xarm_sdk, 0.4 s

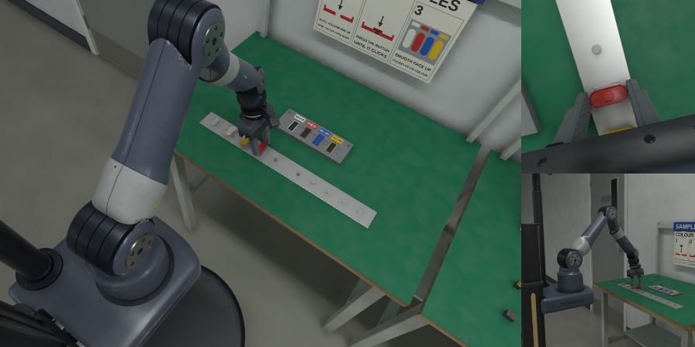R 536 -2 31, -1 -26 -97, -100 0 1, 44. Base. Camera -13 -318 849, 48 27 -84, 57 -82 7
arm.set_servo_cartesian([535.8, -2.2, 30.7, 179.6, -15.0, -89.8])
arm.set_gripper_position(337)
base.move(0.0, 0.0, 0.0)

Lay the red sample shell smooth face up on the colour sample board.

arm.set_servo_cartesian([535.5, -0.5, 29.9, 180.0, 11.1, -89.5])
arm.set_gripper_position(315)
base.move(0.1, -0.1, 0.0)
